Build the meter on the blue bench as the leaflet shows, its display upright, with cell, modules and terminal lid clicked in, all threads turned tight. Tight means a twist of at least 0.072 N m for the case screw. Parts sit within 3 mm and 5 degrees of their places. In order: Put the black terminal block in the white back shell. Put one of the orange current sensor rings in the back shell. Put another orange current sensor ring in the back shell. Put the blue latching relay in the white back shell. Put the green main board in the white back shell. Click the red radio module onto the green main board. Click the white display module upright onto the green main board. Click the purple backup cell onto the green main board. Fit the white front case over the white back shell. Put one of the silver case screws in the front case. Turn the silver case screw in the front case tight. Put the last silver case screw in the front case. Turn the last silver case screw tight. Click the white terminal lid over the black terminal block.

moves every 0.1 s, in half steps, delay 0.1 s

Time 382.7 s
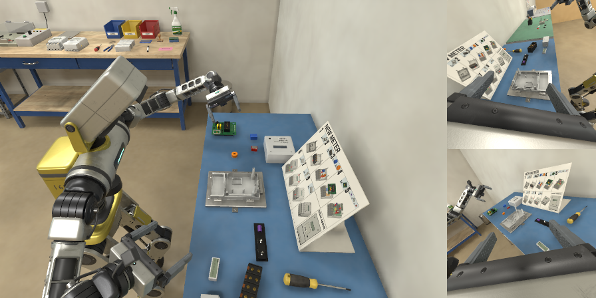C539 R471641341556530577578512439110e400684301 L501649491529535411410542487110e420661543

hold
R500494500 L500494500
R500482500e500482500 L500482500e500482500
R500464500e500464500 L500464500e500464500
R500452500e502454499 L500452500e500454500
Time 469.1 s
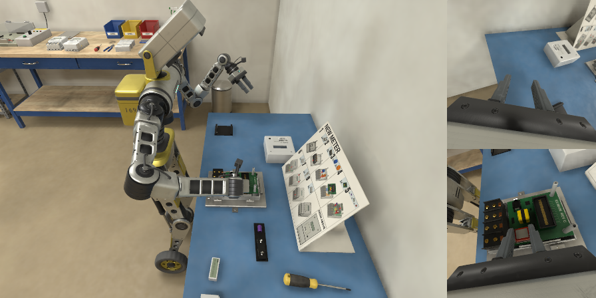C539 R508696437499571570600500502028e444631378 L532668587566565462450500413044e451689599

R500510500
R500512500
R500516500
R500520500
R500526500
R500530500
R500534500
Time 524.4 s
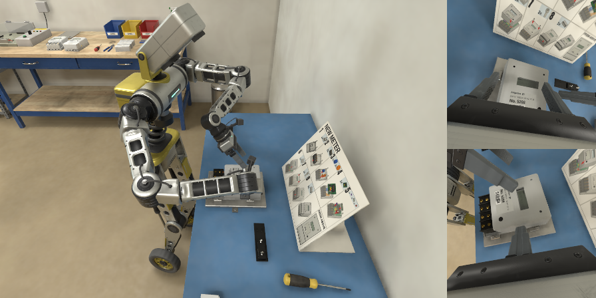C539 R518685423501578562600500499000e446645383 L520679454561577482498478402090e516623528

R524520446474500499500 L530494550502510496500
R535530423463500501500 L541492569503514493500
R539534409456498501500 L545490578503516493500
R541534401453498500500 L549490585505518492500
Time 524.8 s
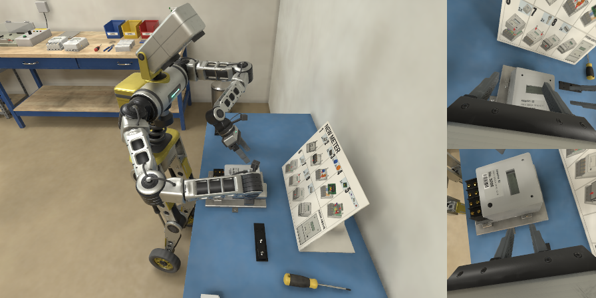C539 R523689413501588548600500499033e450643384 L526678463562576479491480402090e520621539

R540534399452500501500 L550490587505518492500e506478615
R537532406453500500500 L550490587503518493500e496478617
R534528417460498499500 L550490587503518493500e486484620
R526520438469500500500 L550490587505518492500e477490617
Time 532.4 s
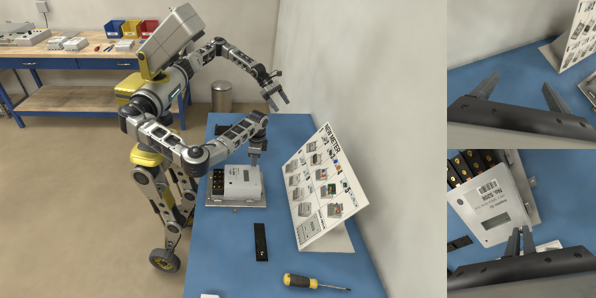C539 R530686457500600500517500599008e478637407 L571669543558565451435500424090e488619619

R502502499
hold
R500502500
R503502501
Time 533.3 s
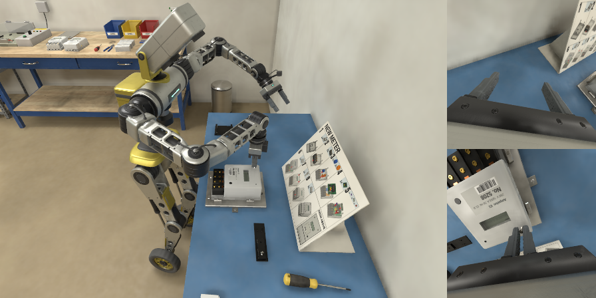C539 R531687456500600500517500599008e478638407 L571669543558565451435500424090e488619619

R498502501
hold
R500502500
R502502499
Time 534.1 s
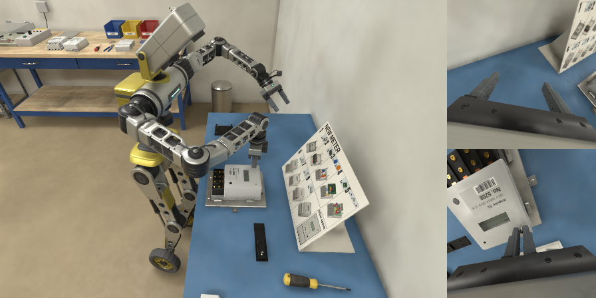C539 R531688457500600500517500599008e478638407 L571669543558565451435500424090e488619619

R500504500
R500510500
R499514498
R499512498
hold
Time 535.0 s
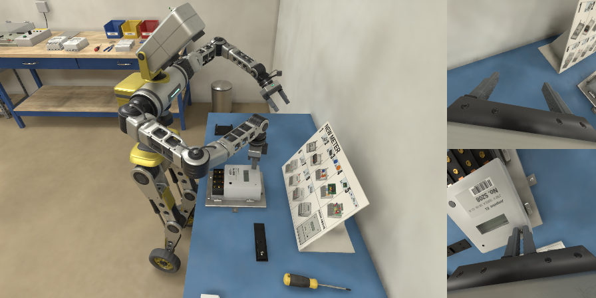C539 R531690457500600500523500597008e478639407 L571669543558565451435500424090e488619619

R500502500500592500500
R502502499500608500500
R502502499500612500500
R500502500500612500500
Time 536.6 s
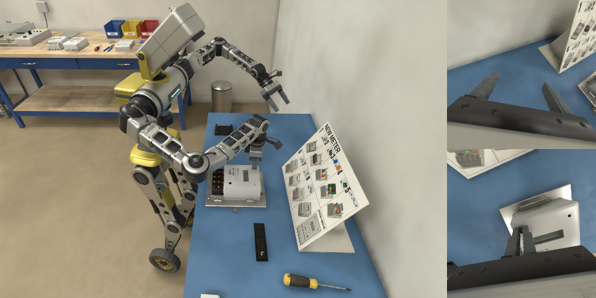C539 R531690456500600500479500402008e477647409 L571669543558565451435500424090e488619619

R499502503500610500500e501502502
R499502503501610502500
R501502502501612502500 L500500500
R501502502500612500500e502502503
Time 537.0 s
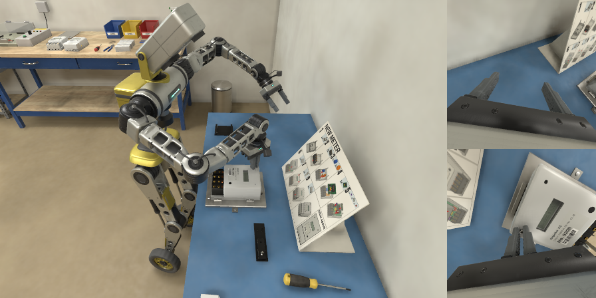C539 R531690456500600500414500449008e477648410 L571669543558565451435500424090e488620619

R501502502498610501500e502492499
R501502502500610500500
R501502502500604500500
R502502503500566500500
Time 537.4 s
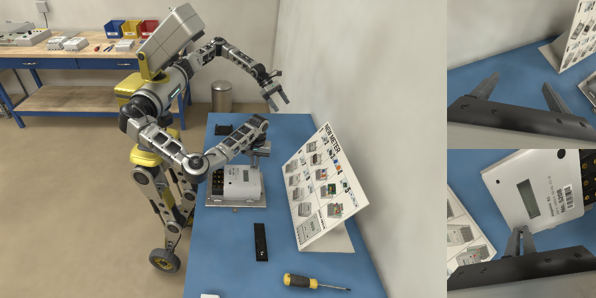C539 R531690456500600500404500527008e477648410 L571669543558565451435500424090e488619619

hold
hold
hold
R501500502502498499510
R501498502502494499507
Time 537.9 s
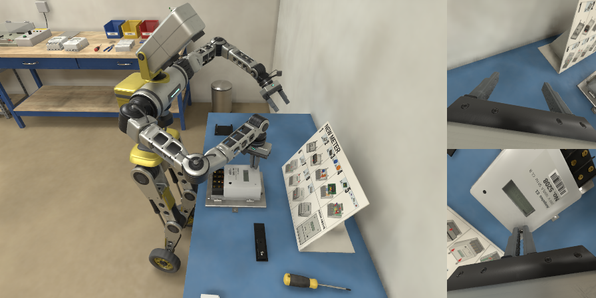C539 R531690456499600500411500545008e477649410 L571669543558565451435500424090e488619619

R503498501500484500500
R502498499500470500500
R500498500500440500500
R500500500500410500500
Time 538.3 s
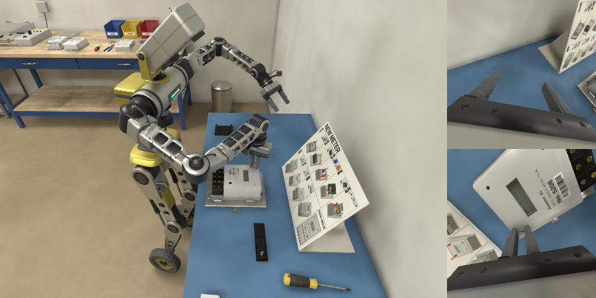C539 R531690457499600500406499535015e477649410 L571669543558565451435500424090e488619619

R500500500502396499500
R500500500502394499500
R500500500500392500500
R500500500500392500500
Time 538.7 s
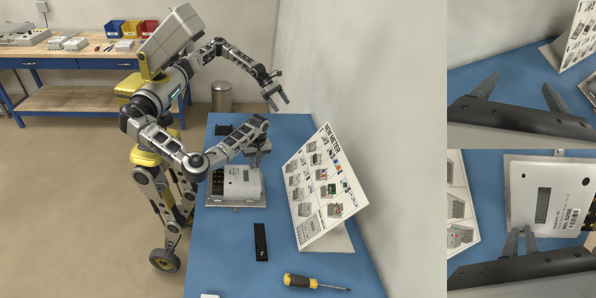C539 R531690457500600500406500465015e478646409 L571669543558565451435500424090e488619619

R500498500502392499500
R500500500502392499500
R500500500500392500500
R500500500500394500500
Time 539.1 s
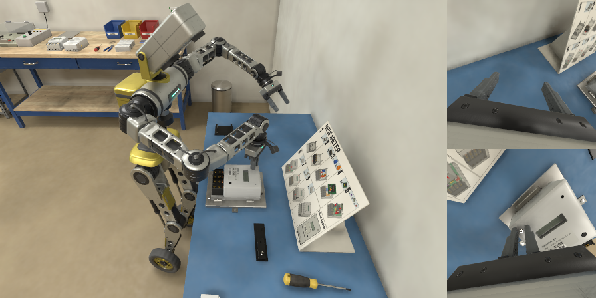C539 R531690457499600501460500408015e478643408 L571669543558565451435500424090e488619619

R500500500500394500500
R500500500502392499500
R500500500502392499500
R500500500502392499500
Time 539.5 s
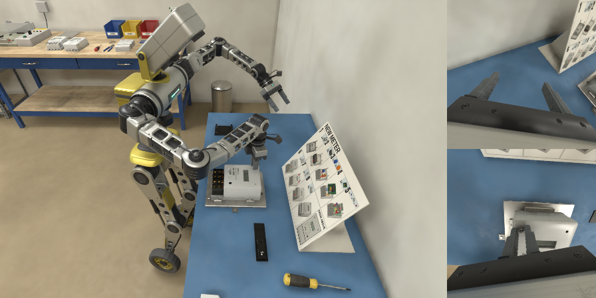C539 R531690457499600500537500407015e478641408 L571669543558565451435500424090e488619619

R500500500500392500500
R500500500500392500500
R501498502500392500500
R500500500500392500500
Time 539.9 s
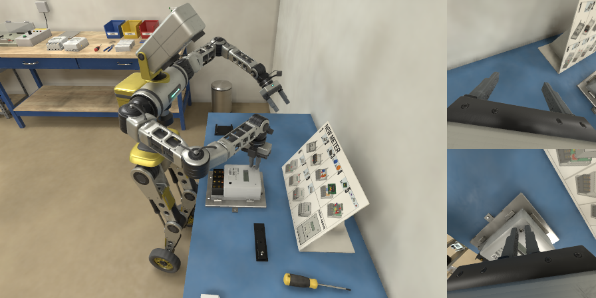C539 R531690457499600500592501461015e478639407 L571669543558565451435500424090e488619619

R500500500502392499500
R500500500502394499500
R500500500500394500500
R500500500500392500500
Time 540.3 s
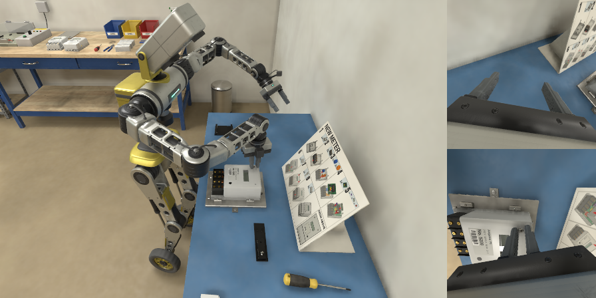C539 R531690457500600500592500538015e478638407 L571669543558565451435500424090e488619619

R500500500500392500500
R500500500500392500500
R500500500500392500500
R500500500500392500500
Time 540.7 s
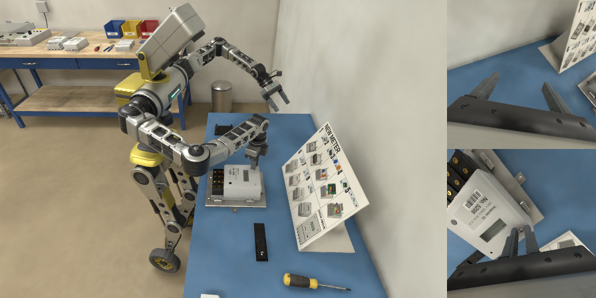C539 R531690457500600500537500593015e479636407 L571669543558565451435500424090e488619619

R500500500500392500500
R500500500500400500500
R500500500500436500500
hold
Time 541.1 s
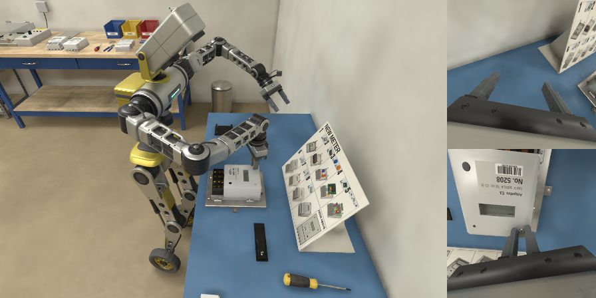C539 R531690457500600500462500592015e479635407 L571669543558565451435500424090e488619619

hold
hold
R500500500500502500485
R500500500500506500500
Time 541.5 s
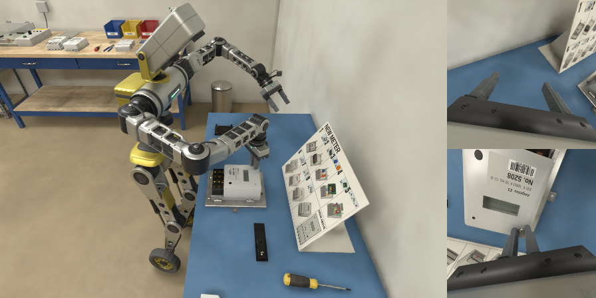C539 R531690457500600500452500588015e479635407 L571669543558565451435500424090e488619619

R500500500500514500500
R500500500500528500500
R500500500500560500500
R500500500500590500500
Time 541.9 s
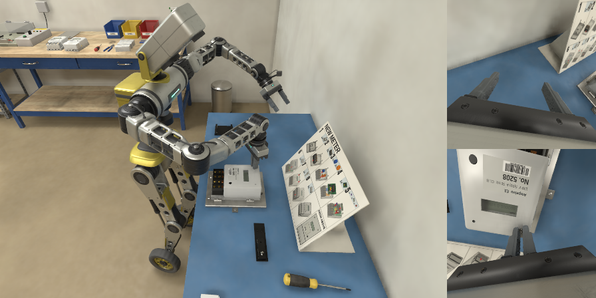C539 R531690457500600500462500593007e479635407 L571669543558565451435500424090e488619619

R500500500500604500500
R500500500500606500500
R500500500500608500500
R500500500500608500500
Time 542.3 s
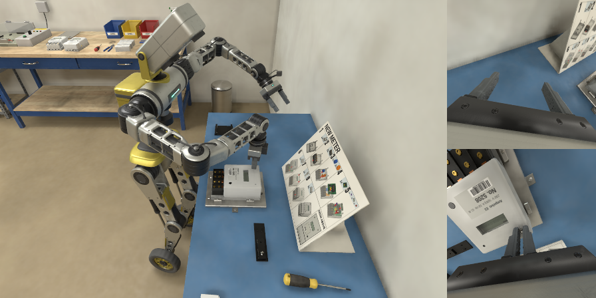C539 R531690457500600500532500595007e479636407 L571669543558565451435500424090e488619619

R500500500500608500500
R500500500500608500500
R500500500500608500500
R500500500500606500500
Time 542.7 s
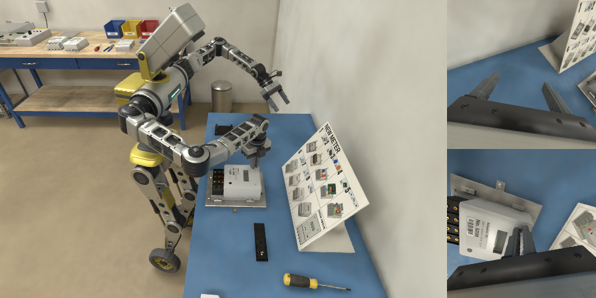C539 R531690457500600500590500543007e478637407 L571669543558565451435500424090e488619619

R500500500500606500500
R500500500500608500500
R500500500500608500500
R500500500500608500500
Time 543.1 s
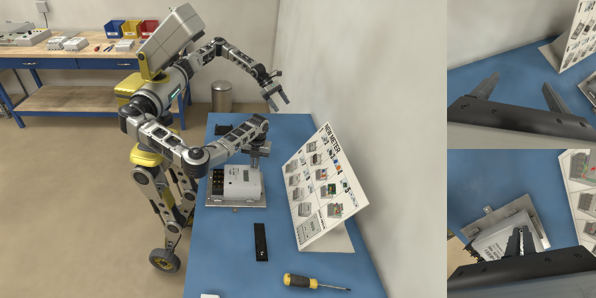C539 R531690457500600500594500466007e478639407 L571669543558565451435500424090e488619619

R500500500500608500500
R500500500500608500500
R500500500501608502500
R500500500501606502500
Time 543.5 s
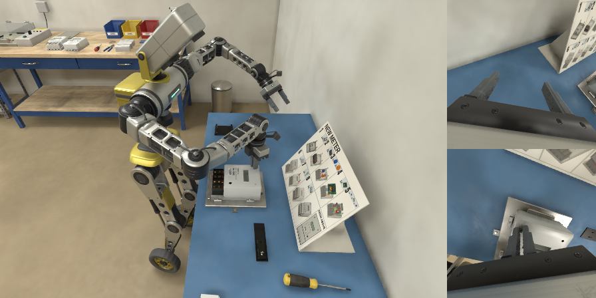C539 R531690457500600500542500409007e478641407 L571669543558565451435500424090e488619619

R502500499498606501500
R502500499498608501500
R500500500500608500500
R500500500500608500500
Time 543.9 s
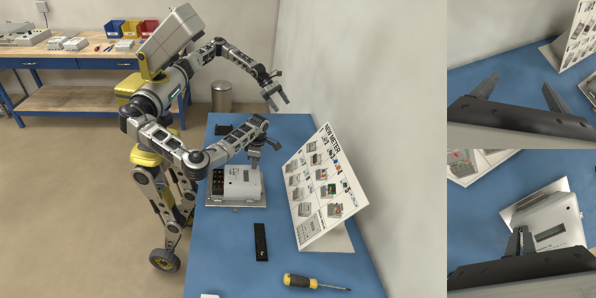C539 R531690457500600500465500406007e478643408 L571669543558565451435500424090e488619619

R500500500500608500500
R500500500498608501500
R500500500498608501500
R500500500500608500500
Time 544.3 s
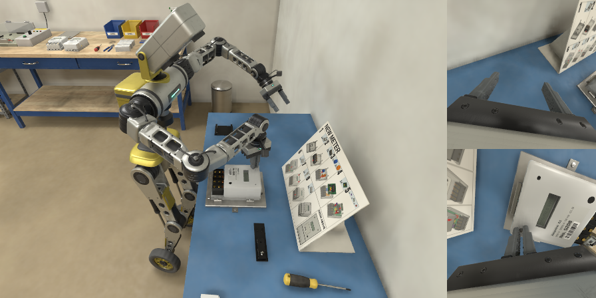C539 R531690457500600500408500460007e478645409 L571669543558565451435500424090e488619619

R500500500500606500500
R500500500500600500500
R500500500500564500500
hold
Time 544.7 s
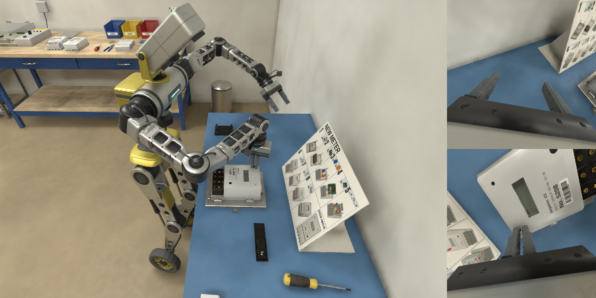C539 R531690457500600500406500535007e477647410 L571669543558565451435500424090e488619619

hold
R500500500500500500500
R500500500500500500510
R500500500500498500507
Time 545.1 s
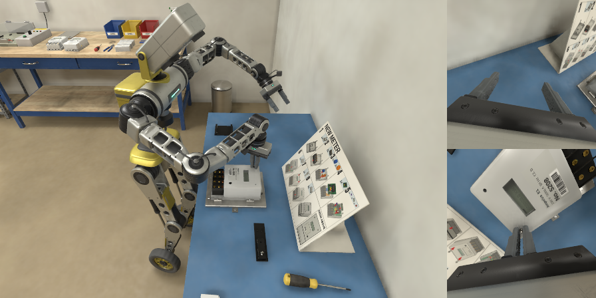C539 R531690457500600500410500545007e477648410 L571669543558565451435500424090e488619619

R500502500500494500500
R500500500500486500500
R500500500500472500500
R500500500500440500500
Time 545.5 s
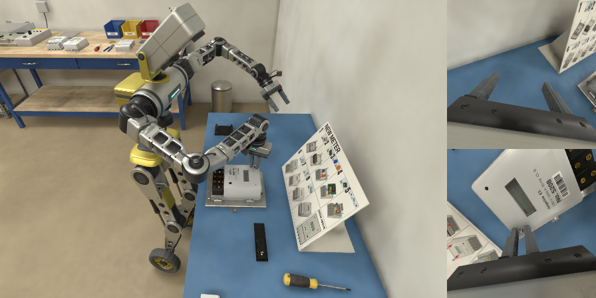C539 R531690457500600500407500538014e477648410 L571669543558565451435500424090e488619619

R500500500500410500500
R500500500500396500500
R500500500500394500500
R500500500500392500500
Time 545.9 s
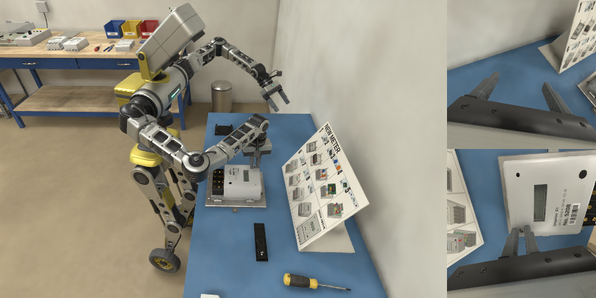C539 R531690457500600500404500474014e478646409 L571669543558565451435500424090e488619619

R499500498500392500500
R499500498500392500500
R500498500502392499500
R500500500500392500500
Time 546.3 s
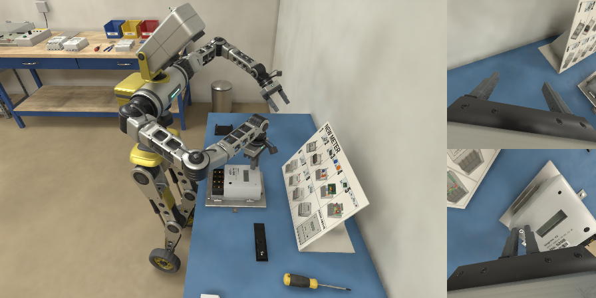C539 R531690457500600500451500413014e478643408 L571669543558565451435500424090e488619619

R500500500500394500500
R501500502500394500500
R500500500500392500500
R500500500500392500500
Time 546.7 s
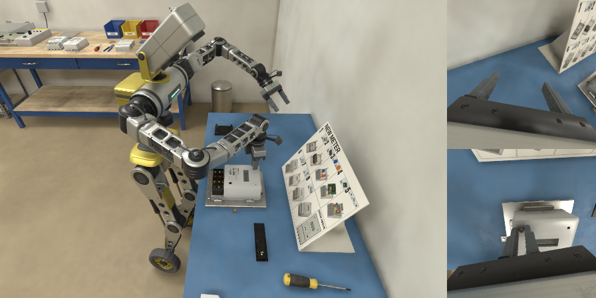C539 R531690457500600500528500404014e478641408 L571669543558565451435500424090e488619619

R500500500501392502500
R500500500503392501500
R500500500502392499500
R500500500500392500500
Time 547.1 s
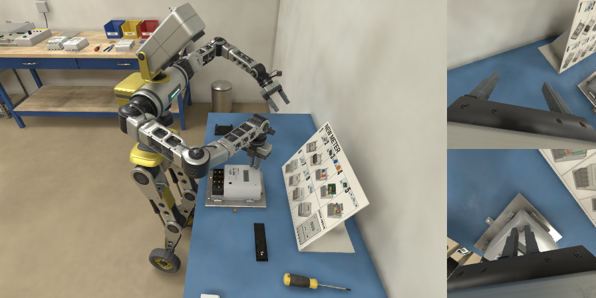C539 R531690457500600501588501453014e478639407 L571669543558565451435500424090e488619619

R500500500500392500500
R500500500500394500500
R500500500502394499500
R500500500502392499500
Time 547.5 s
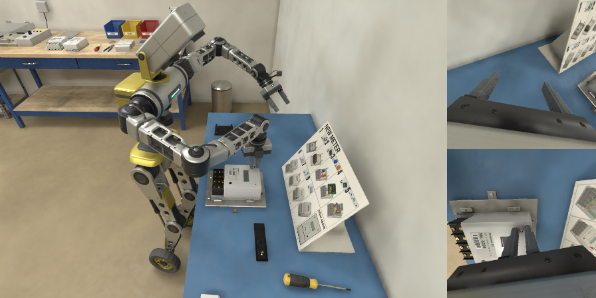C539 R531690457500600500596500529014e478637407 L571669543558565451435500424090e488619619

R500500500500392500500
R500500500500392500500
R500500500500392500500
R500500500500392500500
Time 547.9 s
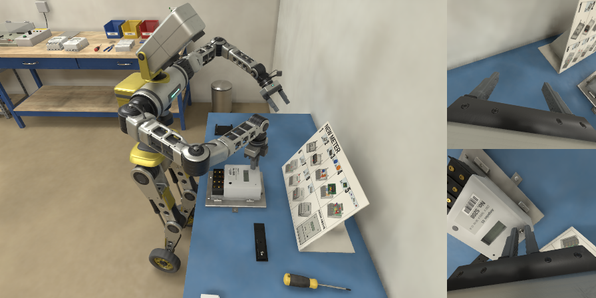C539 R531690457500600500546500589014e479636407 L571669543558565451435500424090e488619619

R500500500500392500500
R500500500500392500500
R500500500500400500500
R500500500500438500500
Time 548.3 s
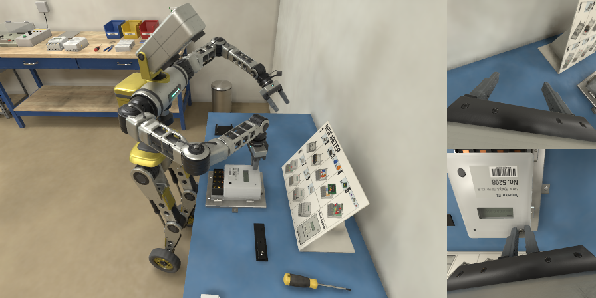C539 R531690457500600500469500595014e479635407 L571669543558565451435500424090e488619619

R500500500500476500500
hold
hold
R500500500500504500486
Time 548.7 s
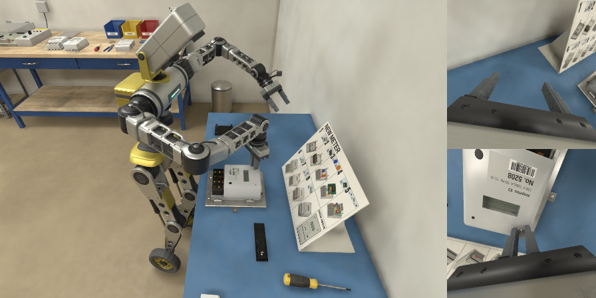C539 R531690457500600500451500587014e479634407 L571669543558565451435500424090e488619619

R500500500500508500500
R500500500500514500500
R500500500500528500500
R500500500500560500500
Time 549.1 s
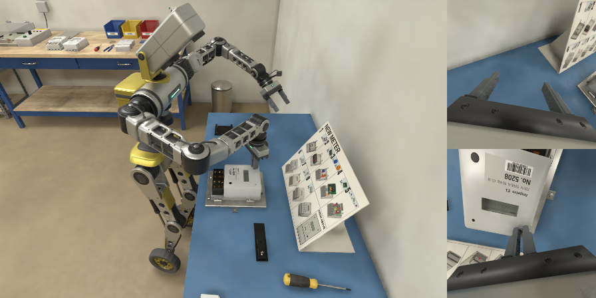C539 R531690457500600500459500591007e479635407 L571669543558565451435500424090e488619619

R500500500500590500500
R500500500500604500500
R500500500500606500500
R500500500500608500500
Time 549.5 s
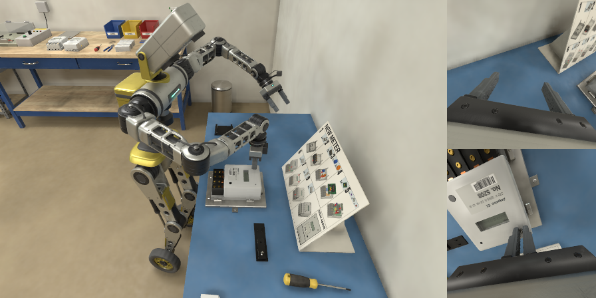C539 R531690457500600500523500597007e479635407 L571669543558565451435500424090e488619619

R500500500500608500500
R500500500500608500500
R500500500500608500500
R500500500500608500500
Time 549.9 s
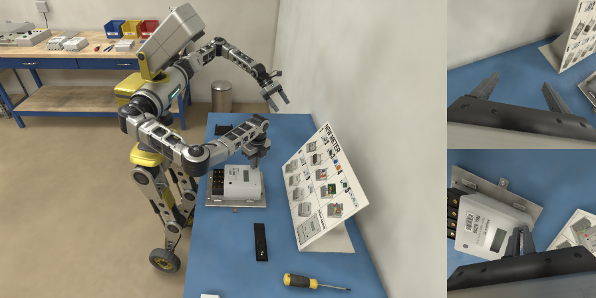C539 R531690457500600500585500552007e478637407 L571669543558565451435500424090e488619619

R500500500500608500500
R500500500500606500500
R500500500500606500500
R500500500500608500500
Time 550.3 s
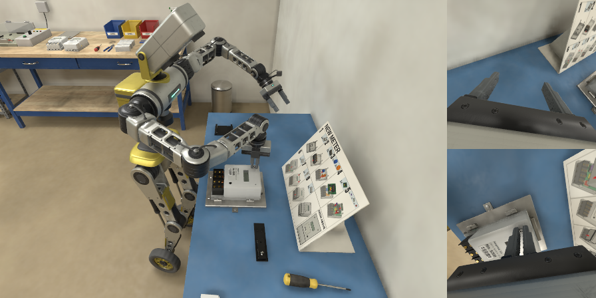C539 R531690457500600500597500476007e478638407 L571669543558565451435500424090e488619619

R500500500500608500500
R500500500500608500500
R500500500500608500500
R500500500501608502500
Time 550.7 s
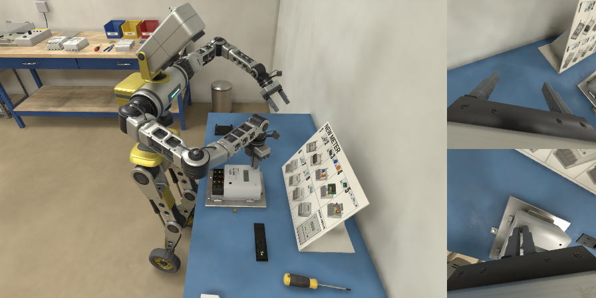C539 R531690457500600500551500414007e478640407 L571669543558565451435500424090e488619619

R500500500501608502500
R500500500498608501500
R500500500498608501500
R500500500500608500500
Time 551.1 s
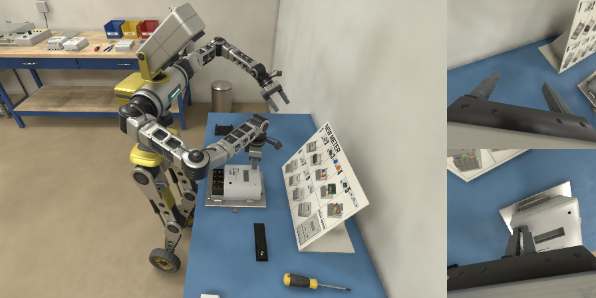C539 R531690457500600500474500403007e478642408 L571669543558565451435500424090e488619619

R500500500500608500500
R500500500500606500500
R500500500500606500500
R500500500500608500500
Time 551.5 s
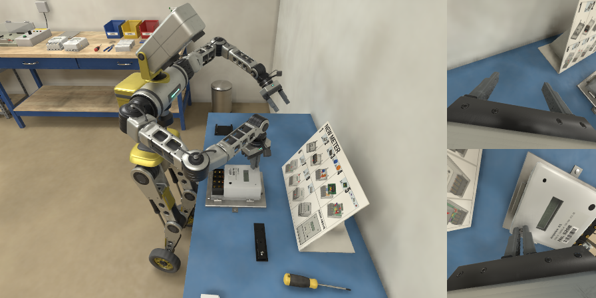C539 R531690457500600500413500451007e478644408 L571669543558565451435500424090e488619619

R500500500500608500500e500520507
R500500500500608500500
R500500500500600500500
R500500500501564502500
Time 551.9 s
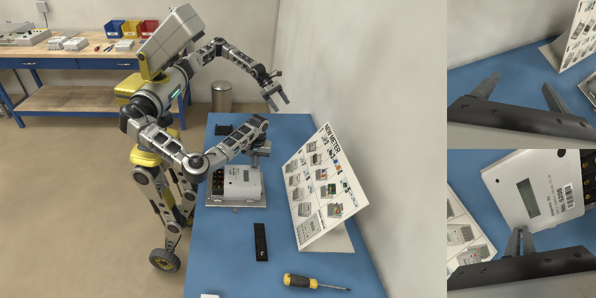C539 R531690457500600500404500527007e477647409 L571669543558565451435500424090e488620619

hold
R500500500500504500500
hold
hold
R500500500500498500510
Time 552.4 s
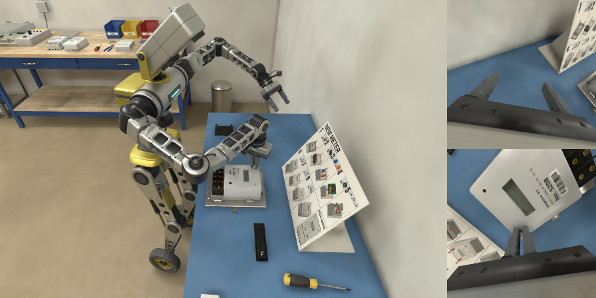C539 R531690457500600500411500545007e477648410 L571669543558565451435500424090e488620619

R500500500500494500507
R500502500500486500500
R500500500500472500500
R500500500500440500500
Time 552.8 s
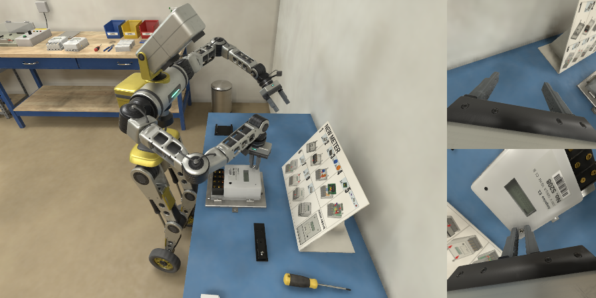C539 R531690457500600500408500538014e477648410 L571669543558565451435500424090e488620619

R500500500500410500500
R500500500500396500500
R500500500500392500500
R500500500500392500500
